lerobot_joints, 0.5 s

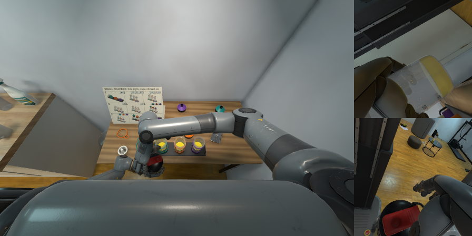R joints 54 16 -80 106 85 -75 -56, 249 124 1058, -1 -11 -99, -88 47 -5, 96, tips 17 -21 117, 30 113 120, 6 115 120, -19 115 116. L joints -2 42 -60 63 -39 68 -56, 257 106 878, 46 -86 -23, 89 45 7, 50, tips 19 -9 122, 27 -81 124, 6 -72 127, -15 -77 120. Torso joints 916. Base. Head 0 58. Camera 120 0 1656, 53 0 -85, 0 -100 0
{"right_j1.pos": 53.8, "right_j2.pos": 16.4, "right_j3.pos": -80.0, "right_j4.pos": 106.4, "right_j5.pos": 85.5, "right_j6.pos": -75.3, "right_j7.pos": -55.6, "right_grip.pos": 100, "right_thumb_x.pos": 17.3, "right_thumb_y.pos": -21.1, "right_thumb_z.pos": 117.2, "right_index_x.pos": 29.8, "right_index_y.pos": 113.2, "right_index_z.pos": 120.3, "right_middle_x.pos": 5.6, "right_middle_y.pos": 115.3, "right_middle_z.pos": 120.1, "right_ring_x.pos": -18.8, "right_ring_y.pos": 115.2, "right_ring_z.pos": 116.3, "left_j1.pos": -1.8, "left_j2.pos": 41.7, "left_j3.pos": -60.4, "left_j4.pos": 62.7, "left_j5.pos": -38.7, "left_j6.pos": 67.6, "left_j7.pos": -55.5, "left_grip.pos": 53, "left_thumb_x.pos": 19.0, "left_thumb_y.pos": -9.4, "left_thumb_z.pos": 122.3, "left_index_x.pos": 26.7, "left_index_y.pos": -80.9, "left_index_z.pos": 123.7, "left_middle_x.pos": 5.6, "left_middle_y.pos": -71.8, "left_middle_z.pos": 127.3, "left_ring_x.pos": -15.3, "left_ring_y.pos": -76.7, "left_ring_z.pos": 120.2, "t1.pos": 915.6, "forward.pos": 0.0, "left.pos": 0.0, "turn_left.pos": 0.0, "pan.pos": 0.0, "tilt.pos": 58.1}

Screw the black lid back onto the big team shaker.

{"right_j1.pos": 60.9, "right_j2.pos": -2.0, "right_j3.pos": -86.0, "right_j4.pos": 82.9, "right_j5.pos": 96.9, "right_j6.pos": -96.3, "right_j7.pos": -100.9, "right_grip.pos": 100, "right_thumb_x.pos": 17.0, "right_thumb_y.pos": -21.8, "right_thumb_z.pos": 116.8, "right_index_x.pos": 29.9, "right_index_y.pos": 117.0, "right_index_z.pos": 117.9, "right_middle_x.pos": 5.6, "right_middle_y.pos": 115.2, "right_middle_z.pos": 119.9, "right_ring_x.pos": -19.3, "right_ring_y.pos": 115.2, "right_ring_z.pos": 116.3, "left_j1.pos": -1.8, "left_j2.pos": 41.7, "left_j3.pos": -60.4, "left_j4.pos": 62.9, "left_j5.pos": -38.8, "left_j6.pos": 67.4, "left_j7.pos": -55.4, "left_grip.pos": 37, "left_thumb_x.pos": 18.9, "left_thumb_y.pos": -53.3, "left_thumb_z.pos": 112.3, "left_index_x.pos": 25.7, "left_index_y.pos": -60.5, "left_index_z.pos": 121.5, "left_middle_x.pos": 5.6, "left_middle_y.pos": -44.1, "left_middle_z.pos": 118.0, "left_ring_x.pos": -15.4, "left_ring_y.pos": -72.1, "left_ring_z.pos": 120.0, "t1.pos": 915.9, "forward.pos": 0.1, "left.pos": -0.1, "turn_left.pos": 0.0, "pan.pos": 0.0, "tilt.pos": 58.1}
